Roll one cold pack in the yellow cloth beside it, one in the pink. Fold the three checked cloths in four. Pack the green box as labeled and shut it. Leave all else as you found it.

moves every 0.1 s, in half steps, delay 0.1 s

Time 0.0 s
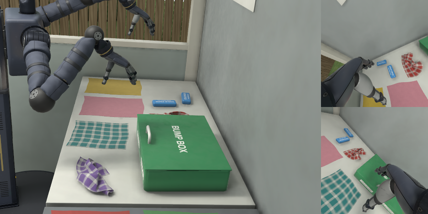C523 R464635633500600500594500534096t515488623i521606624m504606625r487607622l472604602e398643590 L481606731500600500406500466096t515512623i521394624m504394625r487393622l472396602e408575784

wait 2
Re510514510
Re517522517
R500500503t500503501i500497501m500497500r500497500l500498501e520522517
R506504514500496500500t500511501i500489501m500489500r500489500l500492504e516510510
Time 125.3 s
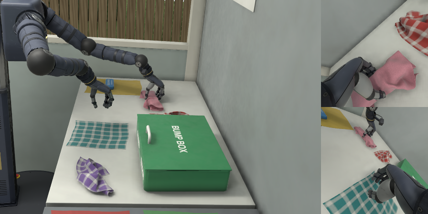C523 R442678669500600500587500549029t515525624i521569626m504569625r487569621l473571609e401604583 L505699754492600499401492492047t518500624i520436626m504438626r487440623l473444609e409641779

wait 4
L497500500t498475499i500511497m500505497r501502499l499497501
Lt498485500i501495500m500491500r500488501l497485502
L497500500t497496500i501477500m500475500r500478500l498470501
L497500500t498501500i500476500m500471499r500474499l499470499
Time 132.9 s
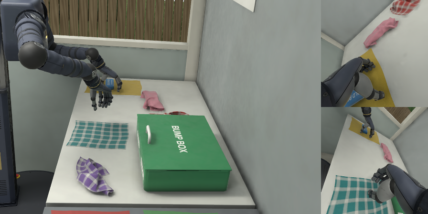C523 R439678666500600500543500590029t515525624i521569626m504569625r487569621l473571609e395598580 L441700777500600500400500492077t515499624i521407625m504407625r487407622l472405607e347659817

L500508500
L500506500
hold
hold
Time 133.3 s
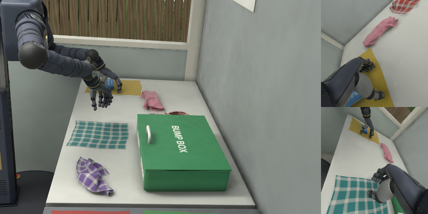C523 R439678666500600500543500590029t515525624i521569626m504569625r487569621l473571609e395598580 L441702777500600500400500492077t515499624i521407625m504408625r487407622l472405607e347660816

hold
L497502497m501500500
L493502493
L489502486m501500500
L487502482
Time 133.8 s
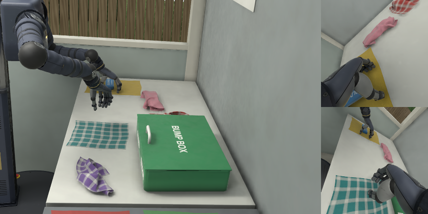C523 R439678666500600500543500590029t515525624i521569626m504569625r487569621l473571609e395598580 L440702776500600500400500492077t515499624i521407625m504407625r487407622l472405607e346660816

L487502476
L487502473
L491502472
L496502467
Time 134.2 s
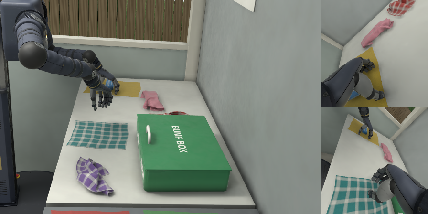C523 R439678666500600500543500590029t515525624i521569626m504569625r487569621l473571609e395598580 L437702771500600500400500491077t515499624i521407625m504407625r487407622l472405607e345662814

L499502462e516512482
L500502458
L500502455
L501502453
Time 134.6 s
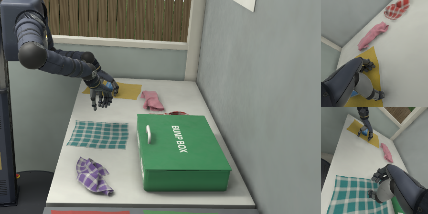C523 R439678666500600500543500590029t515525624i521569626m504569625r487569621l473571609e395598580 L437702763501600500400501492077t515499624i521407625m504407625r487407622l472405607e347664810

L501502451
L501502448
L503502446m500501501
L504502448
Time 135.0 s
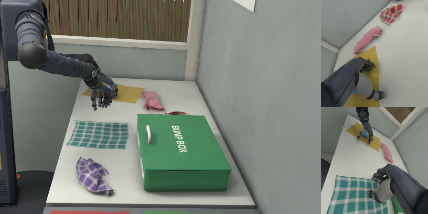C523 R439678666500600500543500590029t515525624i521569626m504569625r487569621l473571609e395598580 L437702751501600500400501491077t515499624i521407625m504407625r487407622l472405607e351669800

L503502449
L501502451
L503504452
L504504453m501500500
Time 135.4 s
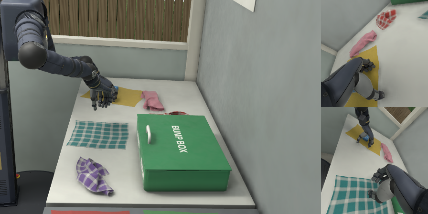C523 R439678666500600500543500590029t515525624i521569626m504569625r487569621l473571609e395598580 L438701742501600500400501491077t515499624i521407625m504408625r487407622l472405607e354671794

L504504453
L504502453e521504467
L504502453m501499501
L504502453
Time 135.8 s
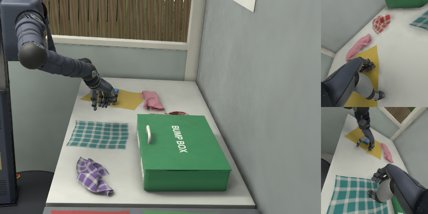C523 R439678666500600500543500590029t515525624i521569626m504569625r487569621l473571609e395598580 L439702732501600500400501491077t515499624i521407625m504408625r487407622l472405607e357672786

L503502452
L504504453
L504504453
L504504453
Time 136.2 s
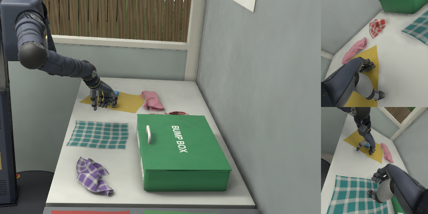C523 R439678666500600500543500590029t515525624i521569626m504569625r487569621l473571609e395598580 L440701722501600500400501491077t515499624i521407625m504406626r487407622l472405607e360673778

L504504453m501501500
L504504453
L503504455
L503504460e517496475
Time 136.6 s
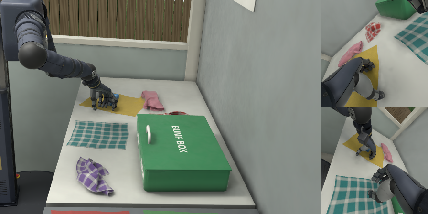C523 R439678666500600500543500590029t515525624i521569626m504569625r487569621l473571609e395598580 L441701712501600500400501491077t515499624i521407625m504407625r487407622l472405607e363673770

L503504469e520494486
L501504479e520494494
L501502490
hold
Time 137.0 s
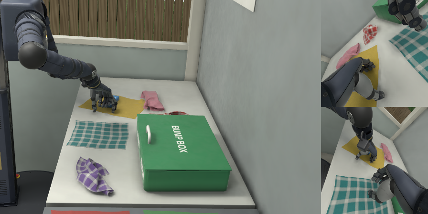C523 R439678666500600500543500590029t515525624i521569626m504569625r487569621l473571609e395598580 L441702707501600500400501491077t515499624i521407625m504407625r487407622l472405607e366672766

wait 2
L500496500t500491500i500509500m500508500r500508500l501506502
L500486500500502503500t500488500i500513500m500512500r500512500l501509502
L501472501500504500500t500493500i500506500m500507500r500507500l500508502e521492513
L501464504500504500500t500494500i500503500m500501500r500506500l500507500e534488523
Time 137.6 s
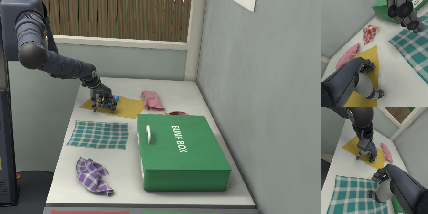C523 R439678666500600500543500590029t515525624i521569626m504569625r487569621l473571609e395598580 L441700706500600500400500492063t515492624i521415625m504414625r487413622l473410609e367672766

L500462506500504500500t500498500i500502500m500503500l500503500e528490517
L499464504500504500500t500496500i500504500m500502500l500502500e518494507
L500466503500506500500t501488499i500508500m500505499e511494506
L500472506500510500500t500497500i500502500m500501500
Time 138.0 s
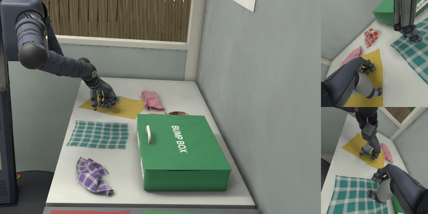C523 R439678666500600500543500590029t515525624i521569626m504569625r487569621l473571609e395598580 L441693707500600500400500495054t515487624i521419625m504418626r487419622l473417609e373670769

L500478511500516500500t500502500i500499500
L497482517500524500500
L496484527500528500500
L494486534500528500500
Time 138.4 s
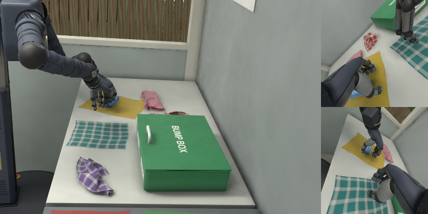C523 R439678665500600500543500590029t515525624i521569626m504569625r487569621l473571609e395598580 L441688709500600500400500507050t515485624i521420625m504419625r487419622l472417609e374669774

L493488541499528501500
L493488547499528501500
L492488554500528500500
L490490558500526500500
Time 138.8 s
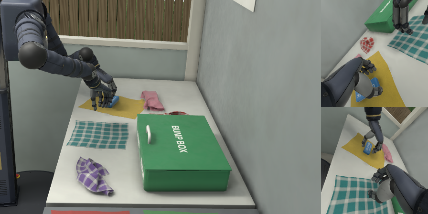C523 R439678666500600500543500590029t515525624i521569626m504569625r487569621l473571609e395598580 L439684719500600500405500530052t515486624i521420625m504419625r487419622l472417609e373667790

L490494561500526500500
L490496558500524500500
L493498547500518500500
L496498533499512501500
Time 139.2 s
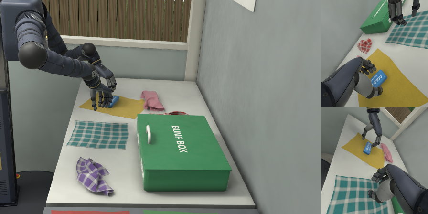C523 R439678666500600500543500590029t515525624i521569626m504569625r487569621l473571609e395598580 L437683730501600500411500545052t515486624i521420625m504419625r487419622l472417609e370663801

L497500517
L500500506500502500500
hold
hold
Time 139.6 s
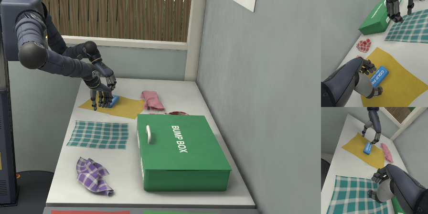C523 R439678666500600500543500590029t515525624i521569626m504569625r487569621l473571609e395598580 L437683734500600500414500550052t515486624i521420625m504419625r487419622l472417609e368661806

hold
Le489516480
Le473534453
Le463542438
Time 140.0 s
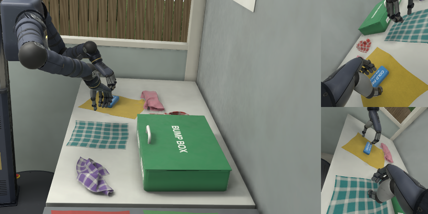C523 R439678666500600500543500590029t515525624i521569626m504569625r487569621l473571609e395598580 L437683734500600500414500551052t515486624i521420625m504419625r487419622l472417609e368662805

Le462538431
Le465534428
Le474522446
hold
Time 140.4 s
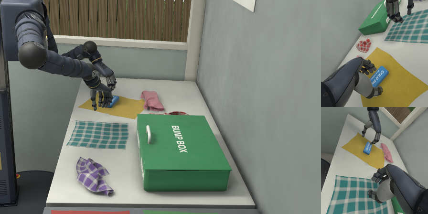C523 R439678666500600500543500590029t515525624i521569626m504569625r487569621l473571609e395598580 L437683734500600499414500551052t515486624i521420625m504419625r487419622l472417609e360671791

hold
hold
R497500508t500493500i500507499m500507500r500507500l500507500 L497500506500504500500
R494500517500498500500t500489500i500512499m500511500r500512500l500511500 L496500513500510500500
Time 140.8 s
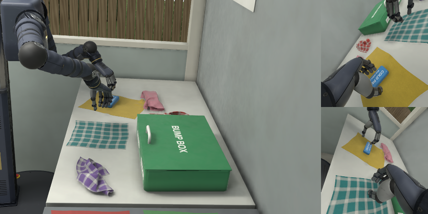C523 R439678666500600500543500590029t515525624i521569626m504569625r487569621l473572609e395598580 L437683734500600500414500551052t515486624i521420625m504419625r487419622l472417609e358672788

R490500530i500511500l500510500 L496500521500518500500
R487502541500498500500 L493500527500524500500
R484504550500496500500 L492500531500528500500
R483504551 L490502533500530500500
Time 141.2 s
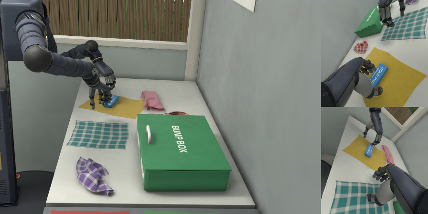C523 R437679673500600500542500591051t515514624i521580626m504580625r487581621l473582609e398601581 L435683739500600500422500563052t515486624i521420625m504419625r487419622l472417609e358670794

R480506551500496500500 L492502534500530500500
R480508551e541526524 L490502533500530500500
R482508552500496500500e541530527 L490504530499530501500
R482508552e538536530 L492504528499530501500
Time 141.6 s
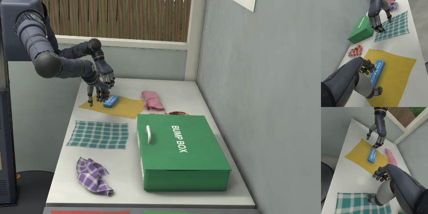C523 R433680683500600500539500592052t515514624i521581626m504580625r487581621l473583609e406607586 L433684746501600500438500578052t515486624i521420625m504419625r487419622l472417609e358666803

R477510551500496500500 L493504530500532500500
R479510550 L492504528500532500500
R479510552500496500500 L490506527500530500500
R479512552 L490506527500530500500
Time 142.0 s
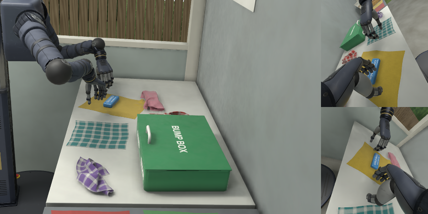C523 R429682694500600500537500593052t515514624i521581626m504580625r487581621l473583609e414615592 L431685752500600500458500591052t515486624i521420625m504419625r487419622l472417609e358662811

R477512551500496500500 L490506527500530500500
R477514551 L490506524500530500500
R476516552500496500500 L490510524501530501500
R476518552500496500500 L492514523501530501500
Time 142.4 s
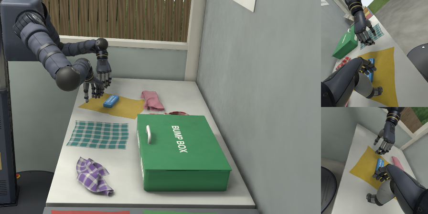C523 R424685705500600500535500594052t515514624i521581626m504580625r487581621l473583609e420625601 L429686757501600500479500598052t515486624i521420625m504419625r487419622l472417609e359659815

R475522551500496500500 L492518523500530500500e507494504
R475524551500496500500 L492520523500530500500
R473526550500496500500e514538554 L490524521500532500500
R472526551500496500500 L490526521501530501500
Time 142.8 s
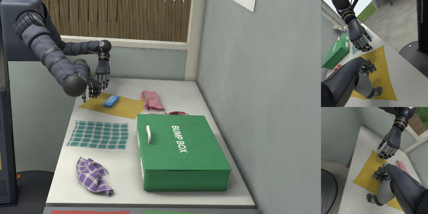C523 R419690716499600499532501595052t515514624i521581626m504580625r487581621l473583609e424635612 L427690762501600500501500600052t515486624i521420625m504419625r487419622l472417609e360657817

R475526548500496500500 L490526518501528501500
R476526544 L492524514500526500500
R480520534501498499500 L494520511500520500500
R486514523 L496514507500514500500
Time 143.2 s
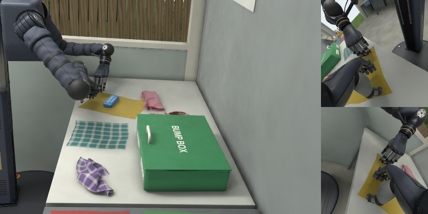C523 R414696726499600499530501596052t515514624i521581626m504580625r487581621l473583609e425642623 L425696766501600500522500598052t515486624i521420625m504419625r487419622l472417609e362656818

R492508511500498500500 L497506503500508500500
L499502501
hold
hold
R503502500 L501504499
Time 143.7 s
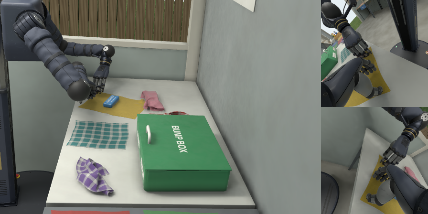C523 R412697728500600499528501596052t515514624i521581626m504580625r487581621l473583609e425645627 L425697766500600500527500596052t515486624i521420625m504419625r487419622l472417609e363655818

R504506499 L501508499
R506510497 L503510497
R504512499 L503512497
R506512500 L503512497
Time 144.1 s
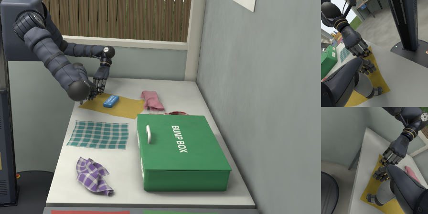C523 R413698728500600499528501596052t515514624i521581626m504580625r487581621l473583609e425645626 L426699766500600500526500596052t515486624i521420625m504419625r487419622l472417609e363656817

R504512501 L501512499
R503510500 L500512500
R500508500 L500510500
R500506500 L500506500
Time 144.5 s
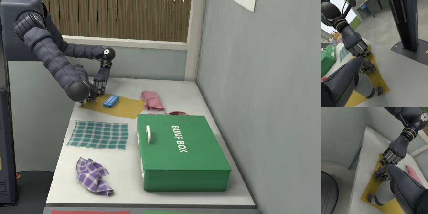C523 R414701728500600499528501596052t515514624i521581626m504580625r487581621l473583609e424646626 L426701766500600500526500596052t515486624i521420625m504419625r487419622l472417609e363656817

R500506500 L500504500
Lm499500500
L501504501
hold
hold
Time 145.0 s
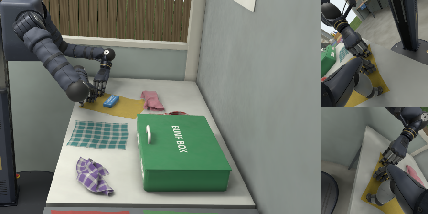C523 R414702728500600500528500596052t515514624i521581626m504580625r487581621l473583609e424646626 L426702766500600500527500596052t515486624i521420625m504419625r487419622l472417609e363656816

R500502500t500505501i500496500m500496501r500496500l500495500 L500504500t500496500i500504500m500504500r500504500l500504500
R501502501i500495500r500495500 L499504499t500495500i500505500m500505500r500505500
R501502504t500505500m500495500r500495500l500495500 L500504497r500505500l500504500
Rt500505500i500494500m500494500r500495500l500495500 L500504497t500496500i500505500m500505500r500505500l500504500
Rt500505500i500494500m500494500r500495500l500495500 Lt500496500i500505500m500505500r500505500l500504500
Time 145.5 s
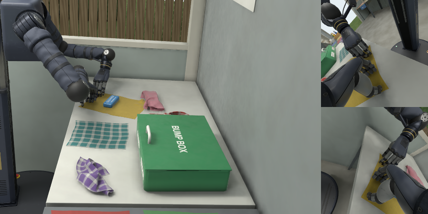C523 R414702729500600500528500596044t515518625i521576626m504577625r487576621l473577609e424646627 L426702765500600500526500596044t515483624i521423625m504423625r487424622l472421609e363657816

R501502501i500494500m500495500r500495500l500495500 L499504499t500496500m500505500r500506500l500504500
R501504504t500505500i500494500m500494500r500495500l500495500 Lt500496500i500505500m500505500r500505500l500504500
Rt500505500i500494500m500494500r500495500l500495500 L499504499t500496500i500505500m500505500r500505500l500505500
R501504501t500506500i500494500m500494500r500495500l500495500 L500504497t500496500i500505500m500505500r500506500l500505500
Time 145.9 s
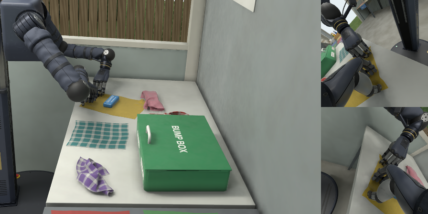C523 R414701730500600500528500596033t515522625i521569626m504572626r487570621l472571609e424646627 L426702765500600500526500596036t515479624i521426625m504429625r487431622l472426609e363657816

R501504501t500506500i500494500m500494500r500495500l500495500 Lt500496500i500506500m500505500r500506500l500505500
R501504501t500506499i500494499m500493499r500495500l500495500 L500504500t500495500i500506500m500505500r500506500l500505500
R501504501t500506500i500494500m500498499r500495500l500495500 L499504499t500495500i500506500m500505500r500506500l500505500
R501504501t500505500i500494500r500495500l500495500 Lt500495500i500507499m500505500r500506500l500505500
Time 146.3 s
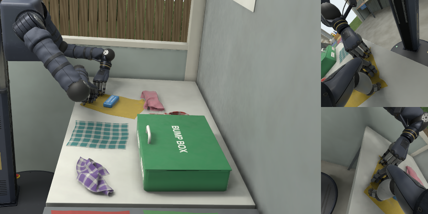C523 R414701730500600500528500596021t515529625i521562625m504569626r487564621l472565609e424646628 L425701764500600500526500596027t515474625i521429626m504435625r487438622l472433609e363657816

R501504504t500504500i500495500r500495500l500495500 L500504500t500495500i500508499m500505500r500506500l500506500
Rt500506500i500494500r500495500l500495500 L500504500t500495500m500505500r500506500l500506500
R501504504t500506500i500494500r500495500l500495500 L500504497t500495500i500505500m500505500r500506500l500506500
Rt500506500i500494500r500495500l500495500 L500504497t500495500i500505500m500505500r500506500l501506500
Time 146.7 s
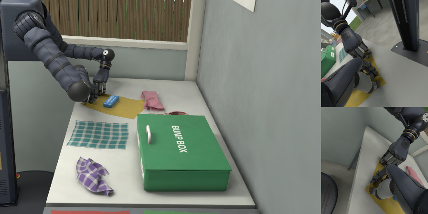C523 R414701731500600500528500596013t515535625i521556626m504568625r487558622l472558609e425647629 L425702763500600500526500596015t515469625i521436625m504441625r487445622l472440609e363657816

R501504501t500506500i500493499r500495500l500495500 L500504497t500495500i500505500m500505500r500506500l501506500
R501504501t500506499i500493498r500495500l500495500 L500504497t500495500i500506500m500505500r500505499l500506500
R503504503t501507499r500495500l501495500 L499504499t500494500i500506500m500505500l500506500
R503504506t501506498r500501500l501502500 L499504499t500494500i500506500m500505500l500505500
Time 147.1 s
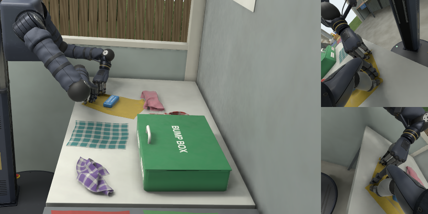C523 R414701731500600500528500596006t514539625i521552626m504568625r487552622l472552609e425647629 L425701762501600500526500596004t515464625i521441626m504447626r487452622l472447610e363657815

Rt501509497i499493498m500498500r500502500 L499506499t500493499i500507499m500506499
R501504504t501511496i499492497m500497499 L499506499t500494499i500508499
L499506499t500496499i500508499
R503502503 L499506499m500502499
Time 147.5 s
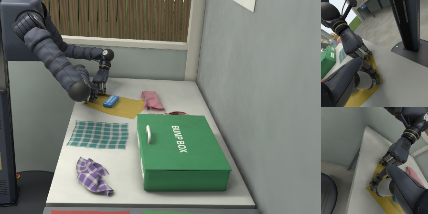C523 R415702732500600500528501596003t514540625i521551626m504566625r487553622l473555609e425647630 L425701762501600500526500596001t515463626i521446627m504450626r487453621l472451610e363657815

R501502504 L497506497t500489497i500505498m500503498
R501502504 L499506496t501484495i499506497m501505498
R501502504l500499500
R501502504 L499506496
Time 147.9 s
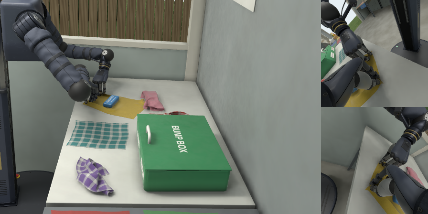C523 R415702733500600499528501596003t513540625i521550625m504566624r487553622l473555609e425647631 L425701761501600500526499597000t514464626i521449626m504450626r487453621l472451610e363658815

R501502504 L499506496
R503502503 L499506496
R503502503
R503502503
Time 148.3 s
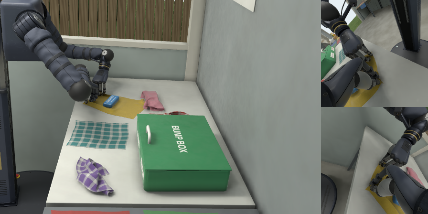C523 R415702733500600499528501596003t513540625i521550625m504566624r487553622l473554609e425647631 L425701761501600500526499597000t514464626i521449626m504451626r487453621l472451610e363658815

L499506499
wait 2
Rt503516495i499491497m500498500 L499504499t502478493i500508497m500506497
R500500500t504523491i498487495m500496499 L499502499t503471489i499511495m500508496
R500496500 L499500499i499512495
R501494501t505522491i498486494r500499500 L500498500t503470489
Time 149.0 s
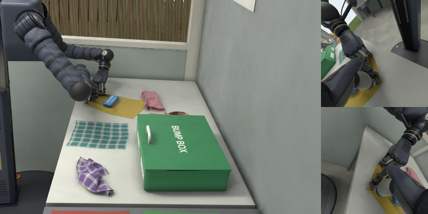C523 R415702734500600499528501596000t513542624i521551626m504564624r487553622l473554609e425647632 L425701760501600500526499597000t514464626i521449626m504451626r487453621l472451610e363658815

R501494501i500485494 L500496500
R500494500 L500494500
R500496497500494500500m500499500e510488496 L499496496500494500500
R500498492500488500500e514482492 L496498493500488500500m502510495
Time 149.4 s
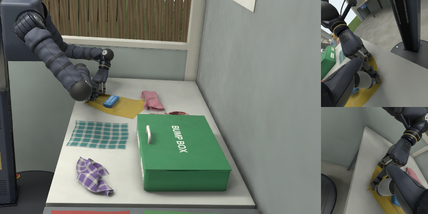C523 R415700734500600499528501596000t510544623i518552626m504562624r487552622l473554609e426647632 L424701760500600500526500596000t514462626i521447626m503449627r487453621l472451610e363658815

R500500483500484500500 L493500487500486500500
R500500477500484500500l500499500 L491498480500484500500m501510495
R501500470500484500500 L487498470500484500500
R501500465501482501500 L484500467500484500500
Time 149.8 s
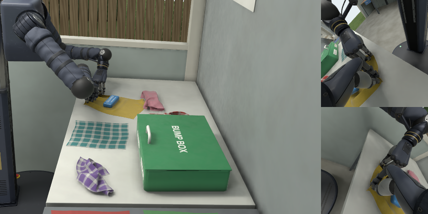C523 R415700731500600499518501598000t510545623i518551626m504561624r487552622l473554609e428643629 L423700758500600500517500599000t515461626i521447626m505449627r487453621l472451610e361659814

R503500460501482501500 L480500466500482500500
R503500460500482500500t507520492 L480500466500482500500
R500500463500482500500 L477500466500484500500
R500500466500482500500 L477500469499484499500
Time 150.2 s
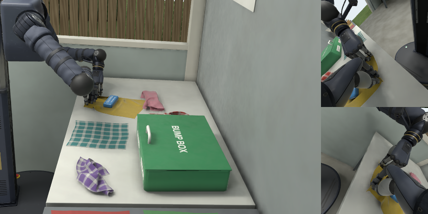C523 R416700723500600500505500600000t510545623i518551626m504561624r487552622l473553609e429636621 L420700751500600501504499600000t515461626i521447626m503449627r487453621l472451610e356661813

R500500472500482500500r500499500 L477500475499482499500
R499500479500484500500m500499500 L476500482500484500500
R497502489500488500500 L477500489499490501500
R493502496 L479500496499494501500
